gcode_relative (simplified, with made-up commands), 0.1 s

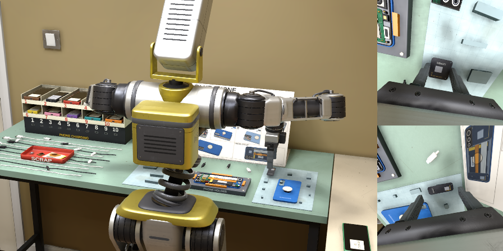R 439 -264 56, -1 0 -100, 100 -4 -1, 85. L 368 86 20, 0 0 -100, 3 100 0, 48. Base. Camera -1453 -405 871, 91 22 -34, 24 -97 1

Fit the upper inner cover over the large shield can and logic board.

T2 G91 G1 X-1.3 Y-2.1 Z10.5 A0.0 B0.0 C0.0 S45.5
